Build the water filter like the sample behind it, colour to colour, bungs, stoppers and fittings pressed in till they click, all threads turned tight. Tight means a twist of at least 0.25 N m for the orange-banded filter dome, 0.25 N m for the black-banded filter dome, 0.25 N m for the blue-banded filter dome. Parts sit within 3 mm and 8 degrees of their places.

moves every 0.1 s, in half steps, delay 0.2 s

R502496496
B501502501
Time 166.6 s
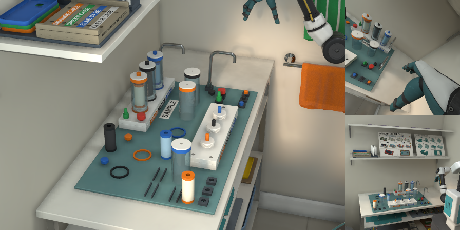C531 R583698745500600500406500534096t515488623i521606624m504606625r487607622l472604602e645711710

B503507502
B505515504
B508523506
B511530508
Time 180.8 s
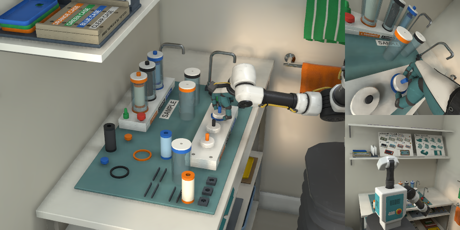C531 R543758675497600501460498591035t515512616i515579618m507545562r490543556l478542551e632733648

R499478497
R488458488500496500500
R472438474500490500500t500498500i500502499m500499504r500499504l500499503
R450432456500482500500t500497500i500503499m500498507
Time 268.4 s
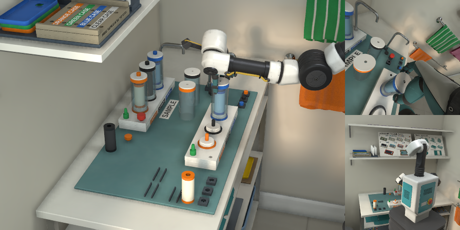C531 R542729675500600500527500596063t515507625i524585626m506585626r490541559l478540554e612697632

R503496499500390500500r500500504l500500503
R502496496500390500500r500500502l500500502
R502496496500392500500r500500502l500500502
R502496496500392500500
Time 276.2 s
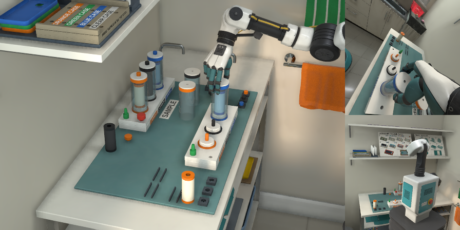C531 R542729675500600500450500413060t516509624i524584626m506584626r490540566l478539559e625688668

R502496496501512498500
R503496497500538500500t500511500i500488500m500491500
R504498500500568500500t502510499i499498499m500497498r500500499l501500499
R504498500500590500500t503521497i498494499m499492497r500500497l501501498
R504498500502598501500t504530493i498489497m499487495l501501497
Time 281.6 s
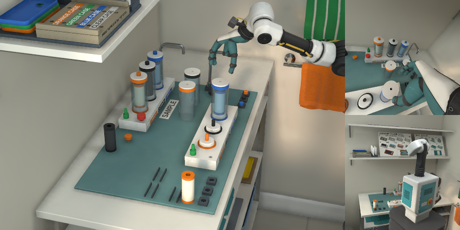C531 R543714682478595476432504573073t515503624i524591625m507590625r490540566l479539560e650693678

R504516515478480514500
R501510512487488510500
hold
hold
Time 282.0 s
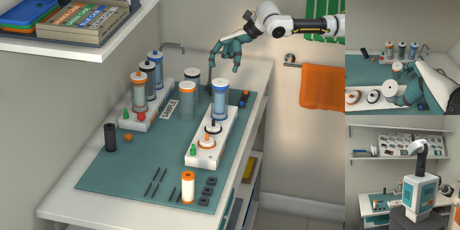C531 R545716684474586455419506559073t515503624i524591625m507590625r490540566l479539560e659679690

hold
R501498498500500500500
hold
B500499500
B500495500
B501488500
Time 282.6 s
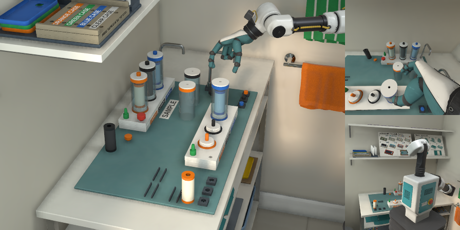C531 R545717685473584453418506557073t515503624i524591625m507590625r490540566l479539560e660678691

B501480500
B501473500
B502466500
B502461500
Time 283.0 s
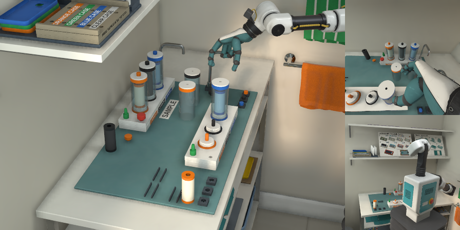C531 R544717691473584454418506557073t515503624i524591625m507590625r490540566l479539560e659678699

B502457501
B502455501
B502453500
B502454500
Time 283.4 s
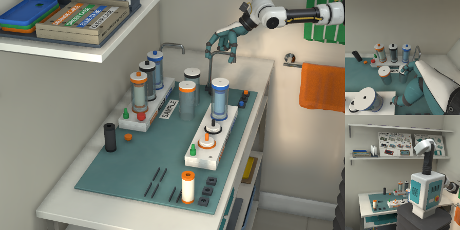C531 R542717709473584453418506557073t515503624i524591625m507590625r490540566l479539560e657678717

B502455500
B502458500
B502461500
B502466500
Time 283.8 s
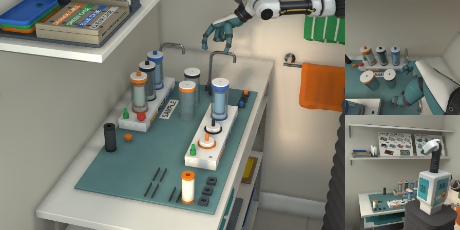C531 R540717728473584453418506557073t515503624i524591625m507590625r490540566l479539560e655678736

B502472500
B501479500
B501487500
hold
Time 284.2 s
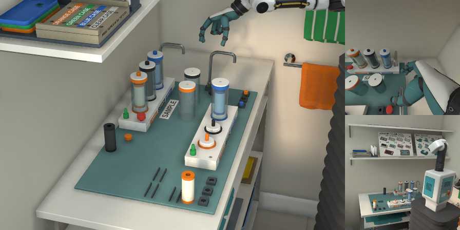C531 R538717742473584453418506557073t515503624i524591625m507590625r490540566l479539560e653678749

hold
hold
hold
hold
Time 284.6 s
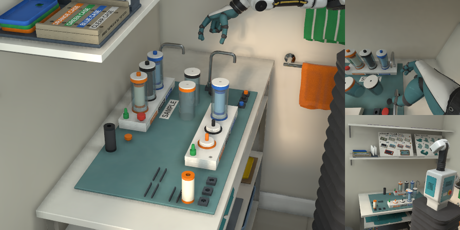C531 R538717744473584454418506557073t515503624i524591625m507590625r490540566l479539560e653678750

hold
hold
hold
hold
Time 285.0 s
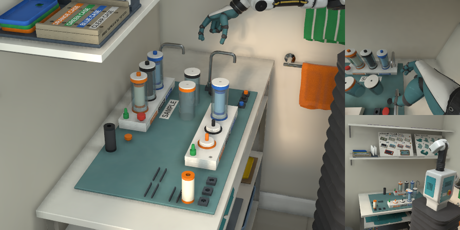C531 R538717744473584453418506557073t515503624i524591625m507590625r490540566l479539560e653678750

hold
hold
hold
Rt500499500i499502500m499496499
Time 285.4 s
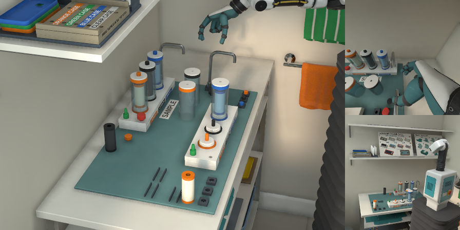C531 R538717744473584453418506557073t515503624i524591625m507590625r490540566l479539560e653678750

Rt500495500i496507500m498481492
Rt500489500i493512500m498460473
Rt500487499i493512498m500459458
Rt500490498i495508498m501474459
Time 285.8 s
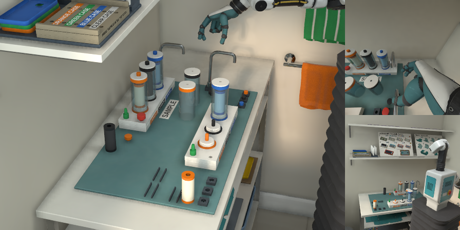C531 R538717744473584453418506557071t515498624i520598625m506570616r490540566l479539560e653678750

Rt500495499m500491478
Rm501499491
Rm500500496
hold
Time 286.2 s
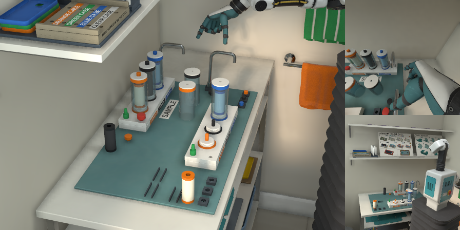C531 R538717744473584453418506557072t515488623i515606623m506544578r490540566l479539560e653678750

hold
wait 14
R501496498500498500500t501501500i500498501
R500498500499492502500t500511501i499482499
R501502503498482505500t500512501i499482498
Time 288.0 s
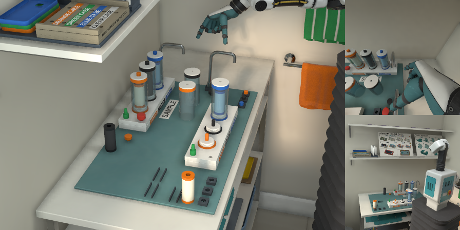C531 R538717744473584453418506557072t515488623i515606623m506544575r490540566l479539560e653678750

R503508508495470511500t500514499i500486496
R503512512492464514500t500512494i501487484
R503512512491466516500t500513486i501489485
R504510511491474516500t501511484i502490488
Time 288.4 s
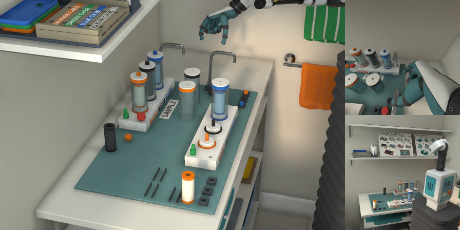C531 R538718745477582448410503544048t515502624i515587621m506544575r490540566l479539560e653674752

R503512508492484514500t501510488i501492497
R504516506491490509500t502511494i501495500
R504530502493494506500t501509498i501495500
R502548501496498505500t500507498i501491497m500500499r500500499l500500499
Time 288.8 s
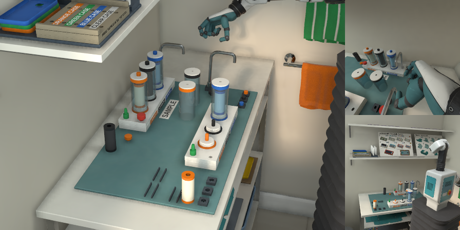C531 R539721748478576439405496530027t516517608i517573608m506544575r490540566l479539560e651674752

R503578499t500499500i500499500m500499500r500500499l500501500
R501602498t500499500r500501500
R501614498t500500501i499502501r500500501
R499606497t500502500i500501500
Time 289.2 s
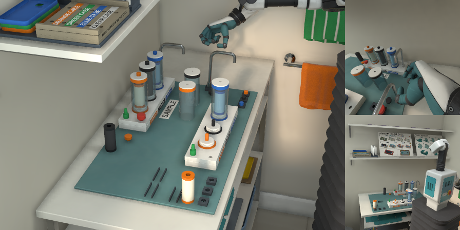C531 R539730748477574436404494528016t517524606i518566606m506544574r490540566l479539559e649681748

R502580496m500501500l500499500
R502552495
R502522496
hold
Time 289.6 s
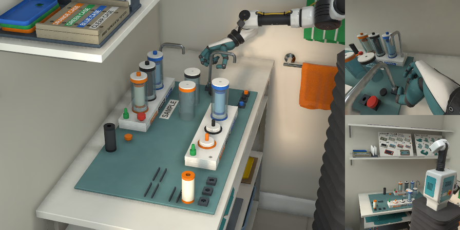C531 R539753748477573436404495528017t517524606i517569607m506543574r490540567l479539560e640692737

R503496499
hold
hold
hold
hold
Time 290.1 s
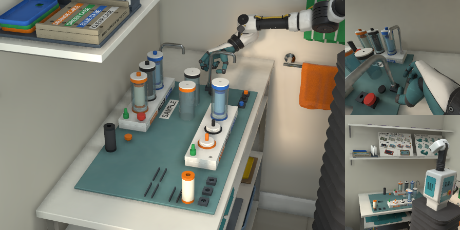C531 R539755748477574437404495528017t517525606i517569607m506544574r490540567l479539560e639693736

R501494498
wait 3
R503500493
R501506487500502500500
R497518477
R492526468500502500500
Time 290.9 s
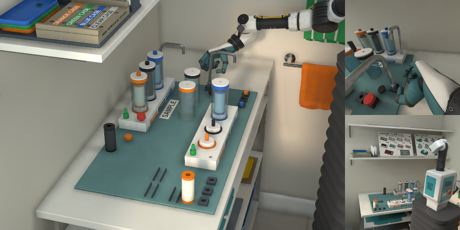C531 R539755748477574437404495528017t517525606i517569607m506544574r490540567l479539560e640693736

R490532463
R490534465
R491526472
R493516482
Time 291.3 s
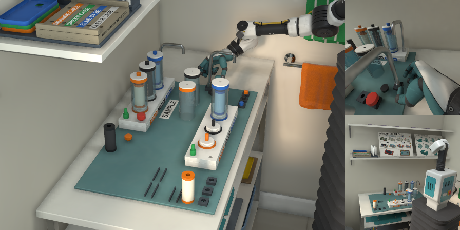C531 R538761742476574437405495529017t517525606i517569607m506544574r490540567l479539560e637697731

R500506491
R502500495
hold
hold
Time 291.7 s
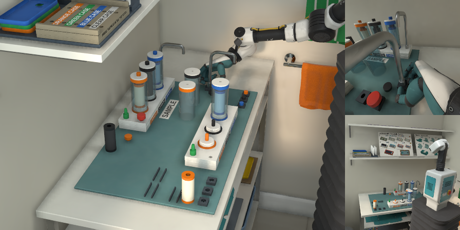C531 R536765739476574437405495529017t517525606i517569607m506544574r490540567l479539560e635698729

Rt500504500i500495500
hold
Rt501504500
Ri501495500
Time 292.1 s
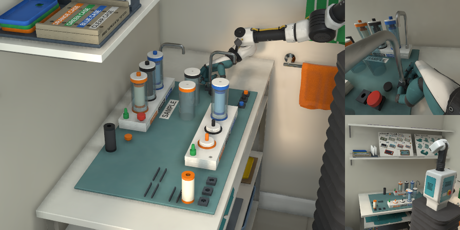C531 R536765739476574437405495529013t517527606i517566608m506544574r490540567l479539560e635698729

Rt501502500i501495500
Rt500497500
Ri500495500
Rt500503498i500496498m500500499r500500499l500500499
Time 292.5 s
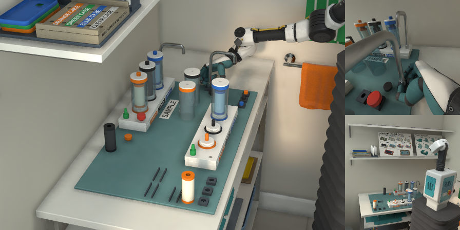C531 R536765739476574437405495530009t518529606i518562608m506544574r490540567l479539560e635698729

Rt501511496i502491495m500500497r500500497l501501498
Rt501518493i503486491l501500497
Rt501516493i503485490m500500497r500500497l501501497
Rt501517492i503482489m500500497r500500497
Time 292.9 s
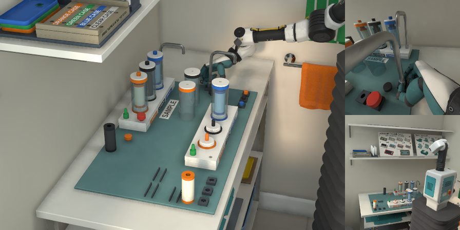C531 R536765739477574437405495530006t518531605i519560608m506544572r490540564l479539558e635698729

R502492496m500500497r500500497l501500498
R502488496t501516492m500500497r500500497l500500498
R502482496m500500497r500500497l500500498
R500474496
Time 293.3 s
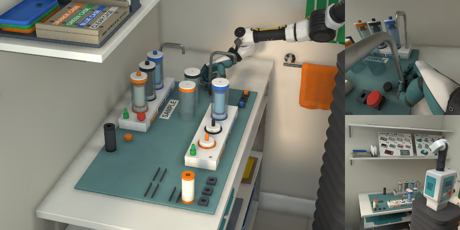C531 R536765739477574437405495530005t518533606i519561609m506544569r490540561l479540555e636698729

R500464496t502516491i503481487m500500497r500501497l500501498
R502460495
R506458481t502517490m500500497l500501498
R511454457
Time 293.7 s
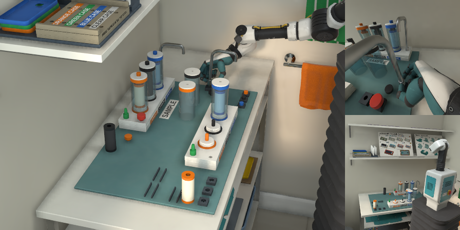C531 R536760739476574437405495530005t517532607i519560609m506544565r490541558l479541553e639698731

R515452428m500501498r499501499l500501499
R520456406
R521468393499498497500
R522482387r500501499
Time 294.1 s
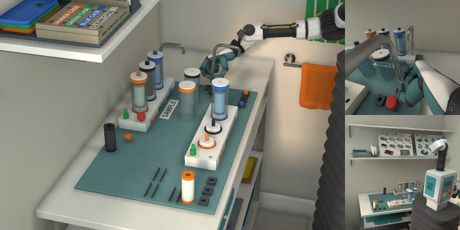C531 R539752727477574437405495529005t517532606i519560609m506545563r490541557l478542551e650700732

R522492387
R522496387
R521500393498498499500
R519506403
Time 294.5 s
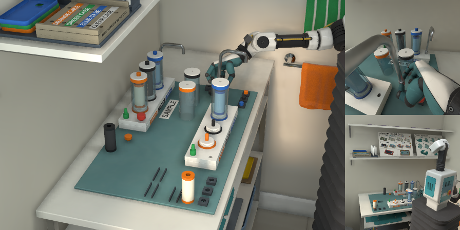C531 R543750705478574437404496529005t517532606i519560609m506545563r490542556l478542551e658708722

R514514430
R508522458501500498500
R503520479
hold
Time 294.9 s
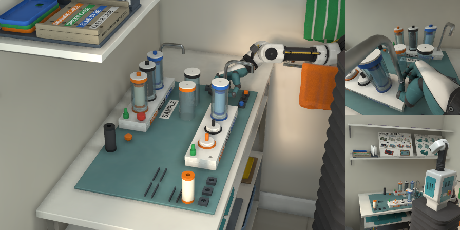C531 R546752690479574436404497528005t517532606i519560609m506545563r490542556l478542551e660715709

hold
hold
hold
hold
R501498498
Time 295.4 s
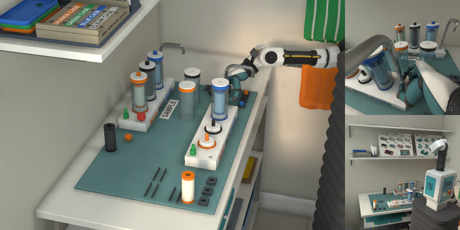C531 R546754690479574436404497528005t517532606i519560609m506545563r490542556l478542551e660716708

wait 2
R499500497497500497500
R498500499496500494500t503517490r500501500
R500500500496500494500
R500502500496500494500
R500504500496500494500
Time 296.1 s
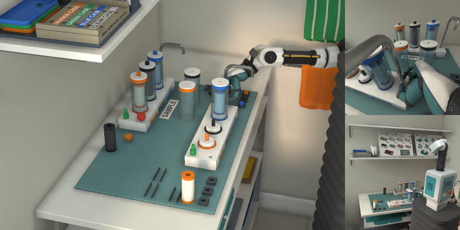C531 R546754690481573435404500528005t518532606i519560609m506545563r490543556l478542551e659715709

R500506500
R500508500499500497500
R501510498
R501508498
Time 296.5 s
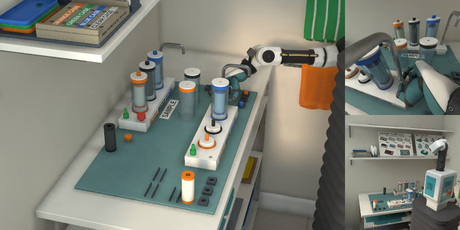C531 R546756690483573433404504528005t519532607i519560609m506545563r490543556l478542551e658715709

R501506498
R501506498
hold
hold
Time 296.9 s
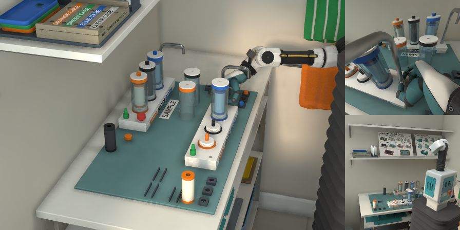C531 R546758690483572433404504528005t519532607i519560609m506545563r490543556l478542551e658715708

hold
R501498498t501513493i502486491
R501500498t501511494i501488493
Rt501509495i501490494
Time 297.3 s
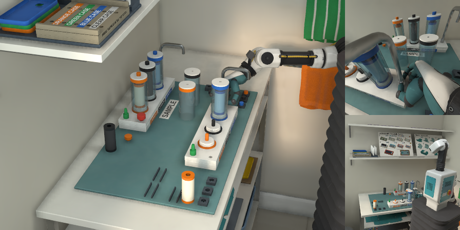C531 R546758690483572433404504528005t519532607i519560609m506545563r490543556l478542551e658715708

R501500498t501507496i501491495
R502500496t500506497i501493496
Rt500505497
Ri501494496
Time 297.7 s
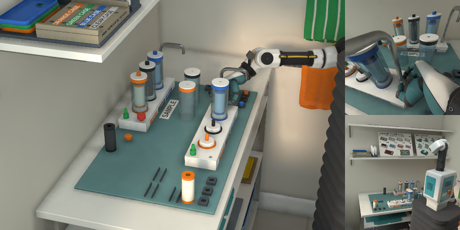C531 R546759690483572433404504528006t519532607i518560608m506545563r490543556l478542551e658715708

Rt500504497i501494497
hold
Rt500502499i501497499
Rt500500501i500499500
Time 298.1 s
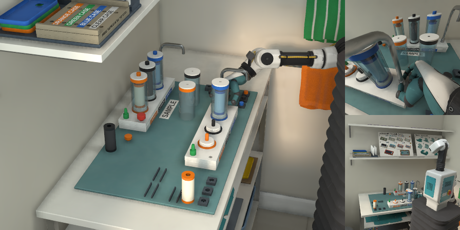C531 R546759690483572433404504528006t519532606i518560608m506545563r490543556l478542551e658716708

Rt500498500i500502500
Rt500495501i499504500
Rt500491499i499510499m500499503r500499502l500499501
Rt499492500m500499507r500498504l500500503
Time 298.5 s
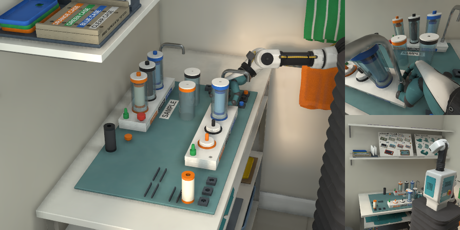C531 R546759690484572433404504528008t519531607i518562608m506545563r490543556l478542551e658716708

Rt498497499i499505499m500498507r500499503l500499504
Ri500501500m500499507r500499506
R501494503m500500505l501498504
R502486510r500499505
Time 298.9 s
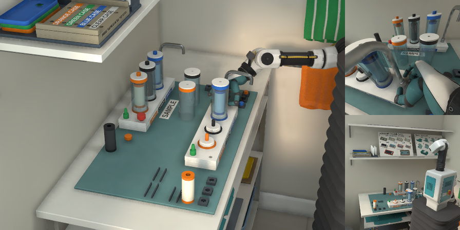C531 R546759690483572433404504528019t518523607i517570607m506543569r490541560l478541554e658716708

R505476518m500501502r500499503l501499503
R507466527r500500502
R509460533m500500501r500500501l500500502
R509456535
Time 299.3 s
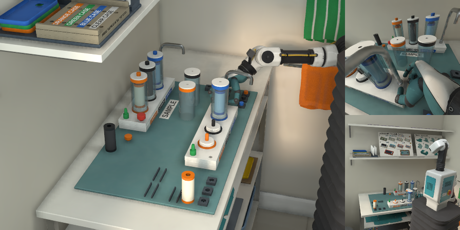C531 R547756693483572433404504528018t517524606i517570608m506544573r490540565l479539558e659713713

R508466526
R503480512
hold
hold
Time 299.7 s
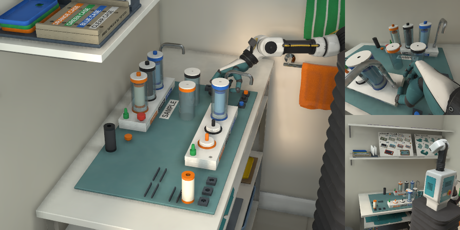C531 R548749699483572433404504528018t517524606i517570608m506543574r490540566l479539560e661709721

hold
hold
hold
R500498500
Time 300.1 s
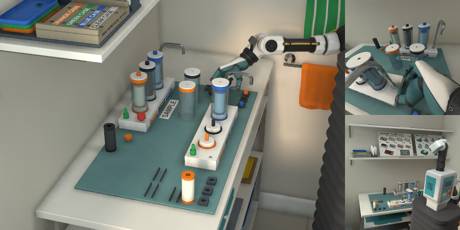C531 R548749699483572433404504528018t517524606i517570608m506543574r490540566l479539560e661709721

R500500500
hold
R501498498
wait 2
R500486496503496499500t500505500i500495500
R501474494507490499500
